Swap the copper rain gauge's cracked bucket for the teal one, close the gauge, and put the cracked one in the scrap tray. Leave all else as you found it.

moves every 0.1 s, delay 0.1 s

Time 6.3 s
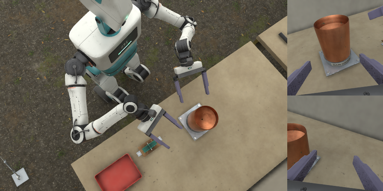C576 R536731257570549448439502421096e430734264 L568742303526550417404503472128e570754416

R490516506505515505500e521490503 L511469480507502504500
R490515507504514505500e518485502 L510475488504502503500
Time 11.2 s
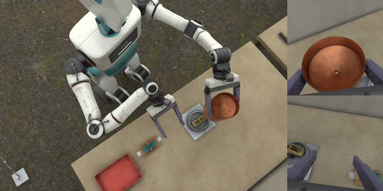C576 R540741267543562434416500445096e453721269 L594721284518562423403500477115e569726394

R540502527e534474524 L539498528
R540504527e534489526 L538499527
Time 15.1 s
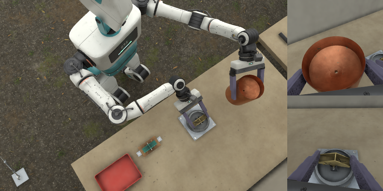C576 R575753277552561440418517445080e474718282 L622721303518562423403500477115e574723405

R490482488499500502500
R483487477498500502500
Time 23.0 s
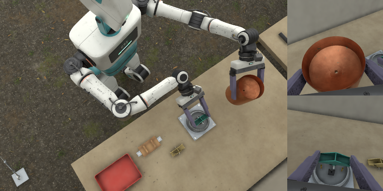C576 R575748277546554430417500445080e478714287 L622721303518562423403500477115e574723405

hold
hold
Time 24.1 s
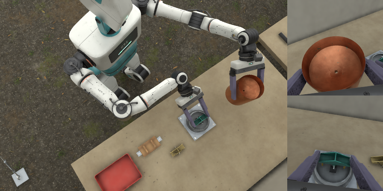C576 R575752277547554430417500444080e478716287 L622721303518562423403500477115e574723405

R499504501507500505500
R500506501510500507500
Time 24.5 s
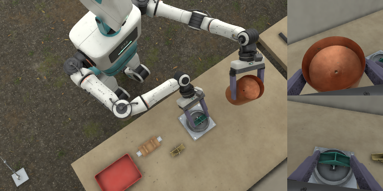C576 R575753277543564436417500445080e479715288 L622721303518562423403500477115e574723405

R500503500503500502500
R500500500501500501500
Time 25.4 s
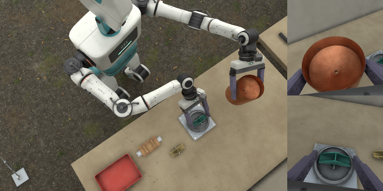C576 R575755277540569440417500445096e480715289 L622721303518562423403500477115e574723405

hold
R498495502
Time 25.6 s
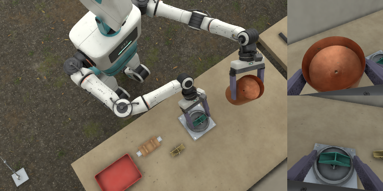C576 R575755277540569440417500445096e480715289 L622721303518562423403500477115e574723405

R496487505
R491479505
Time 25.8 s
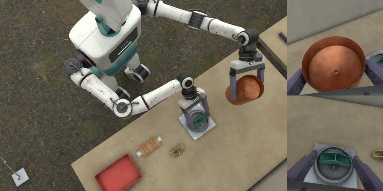C576 R575753278540569440417500445096e480715288 L622721303518562423403500477115e574723405

R485474503
R477478492499500499500
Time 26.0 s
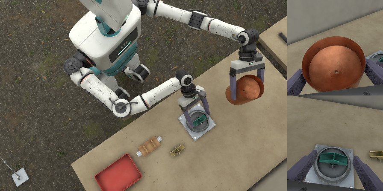C576 R573748279540569440417500445096e479713288 L622721303518562423403500477115e574723405

R469490476e470494472
R464498465499500499500
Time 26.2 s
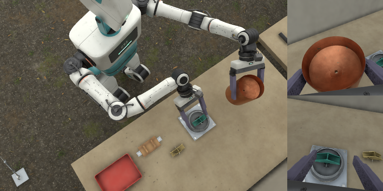C576 R567744276541568439417500444096e475711285 L622721303518562423403500477115e574723405

R463501462
R464504463499501500500
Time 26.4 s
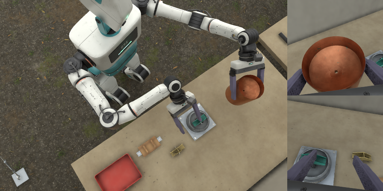C576 R558744268542567439417501444096e467710277 L622721303518562423403500477115e574723405

R466508464498501500500
R471515468
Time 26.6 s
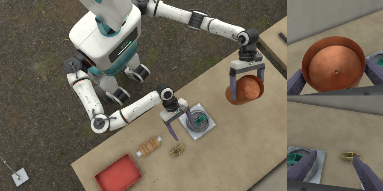C576 R550745260542566438417500445096e457711271 L622721303518562423403500477115e574723405

R477522474
R484522481500500500500
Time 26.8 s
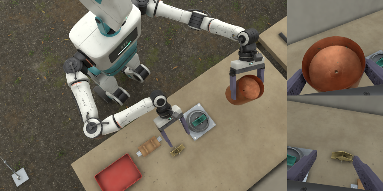C576 R544749253542566437417500445096e449714267 L622721303518562423403500477115e574723405

R490518488
R495511493
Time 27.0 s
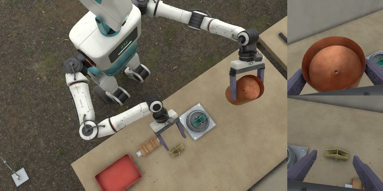C576 R541754250542566437417500444096e444717265 L622721303518562423403500477115e574723405

hold
R499500500
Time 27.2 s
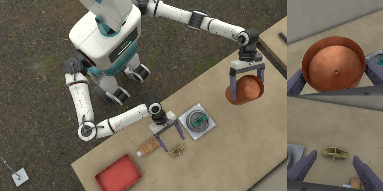C576 R540756249542566438417500444096e442718265 L622721303518562423403500477115e574723405

hold
hold
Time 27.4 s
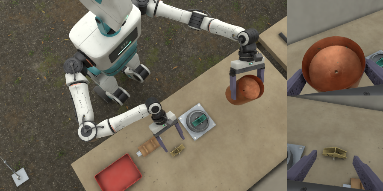C576 R540756249542566437417500444096e442718265 L622721303518562423403500477115e574723405

L493499495
L484499489e497506494
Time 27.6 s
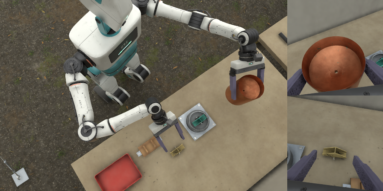C576 R540756249542566437417500445096e442718265 L622721302518562423403500476115e574723405

L474500482
L466500477
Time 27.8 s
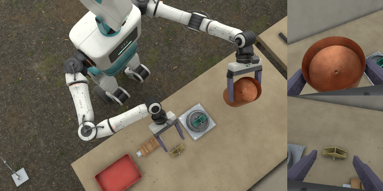C576 R540756249542566437417500445096e442718265 L617721299519562423403500476115e574724403

L461500474
L458500472
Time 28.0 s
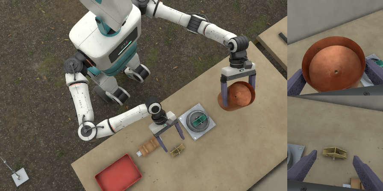C576 R540756249542566437417500445096e442718265 L609722294519562424403500476115e573725401

L457500471
L457500471
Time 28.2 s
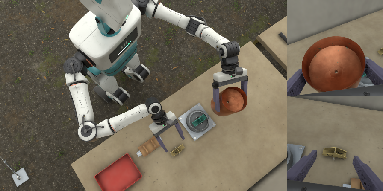C576 R540756249542566437417500445096e442718265 L599722288519562424403500476115e571726397

L457499471e487501476
R500501499 L459501472
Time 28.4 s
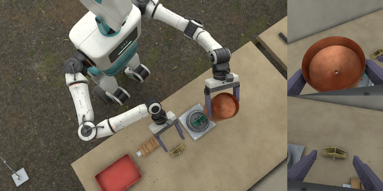C576 R540756249542566437417500445096e442718265 L590722281519562424403500476115e569726393

R503505495 L467512477
R506509491 L477523484
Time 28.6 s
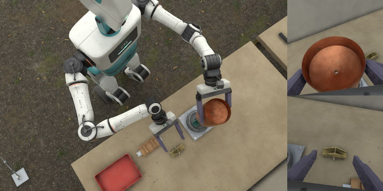C576 R540756248542566437417500445096e442718265 L581723275519562423403500476115e566727388

R509512489 L488530492
R510514487 L496531498
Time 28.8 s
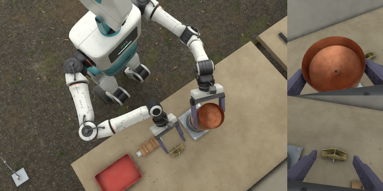C576 R542758246542566437417500445096e442719265 L576729272519562423403500476115e564729386

R508513488 L500526501
R507511491 L500520501
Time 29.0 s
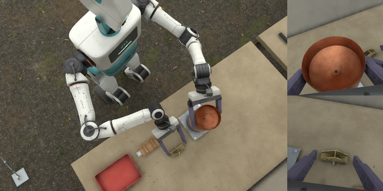C576 R544762243541566437417500445096e444721265 L576736272518562423403500476115e564734387

R505509493 L500514501
R503508494 L500510501
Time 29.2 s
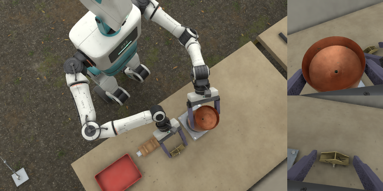C576 R545764241541566437417500445096e444722265 L576740272518562423403500477115e564737388

R502504497 L499505500
hold
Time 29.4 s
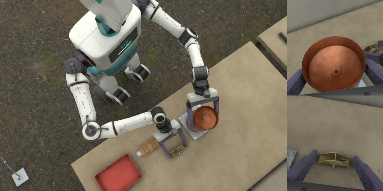C576 R546766240541566437417500445096e445723266 L576742272518561423403500477115e564739389

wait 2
R499500500500500500481 L500501500501500500513
hold
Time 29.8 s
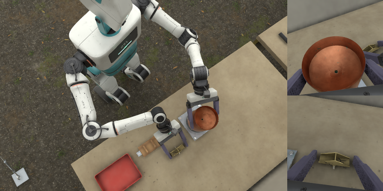C576 R546766240542566437417500445096e445723266 L576742272518561423403500477115e564739389

R500500500
hold
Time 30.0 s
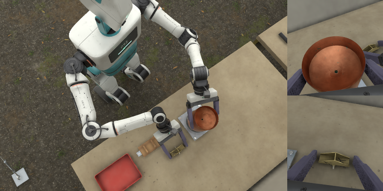C576 R546766240542566437417500445096e445723266 L576742272518562423403500477115e564739389

hold
hold
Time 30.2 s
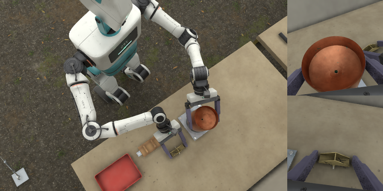C576 R546766240542566437417500445079e445723266 L576743272518562424403500477128e564739389

R498495499 L499496504
R495488498500500500497 L498490510
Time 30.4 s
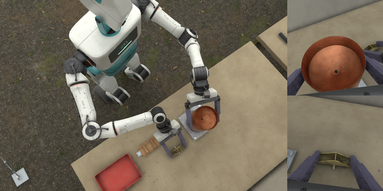C576 R546766240542566437417500445080e445723266 L576743272518562424403500477128e564739388

R489479496 L496481517
R482473493 L493474525
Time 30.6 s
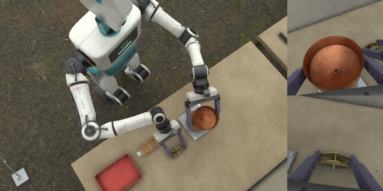C576 R545763239542566437417500445080e444722265 L576741274518562424403500477128e565738390

R473474490500501500500e475485494 L493469531
R463481485500502500500 L496468535
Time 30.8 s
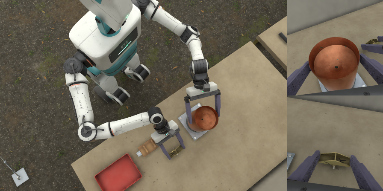C576 R541757238542566437417500445080e440720264 L574735280519562424403500477128e567736392

R456489482500502500500 L501470539
R453494481500503500500 L507474543
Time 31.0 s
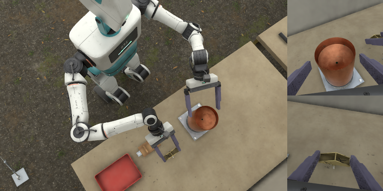C576 R533753235541566437416500446080e432717263 L573728287519562424403500476128e569734396

R452498481500504501500 L511478544
R452498481500504501500 L513482542
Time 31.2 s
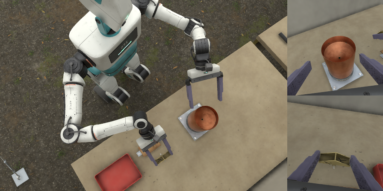C576 R522751231540565436415500447080e422717262 L575722297519562424403500476128e572732401

R452498480500503500500 L512486534e506498520
R452498480501503500500 L509490523
